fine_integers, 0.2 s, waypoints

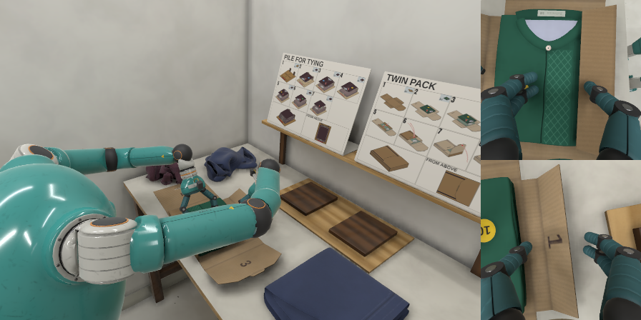R 663 -56 43, 17 43 -89, 95 -32 2, 80, tips 0 -54 144, 12 43 145, -12 43 145. L 472 22 54, -7 -48 -88, -97 24 -5, 71, tips 0 45 144, 12 -43 146, -12 -43 146. Base. Camera -79 -715 757, 63 62 -47, 70 -72 -1
66277,-5580,4296,-22935,-16516,-5759,8005,0,-5399,14417,1152,4337,14535,-1152,4296,14523,47229,2241,5353,16748,-21693,4878,7096,0,4493,14420,1151,-4317,14553,-1151,-4309,14553,0,0,0

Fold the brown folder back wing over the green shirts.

65931,-7247,4692,-23473,-15136,-4844,7058,0,-4492,14402,1152,4328,14543,-1152,4288,14530,47143,2235,5156,16732,-21680,4869,7167,0,4540,14421,1152,-4308,14561,-1151,-4301,14560,11,-1,-1
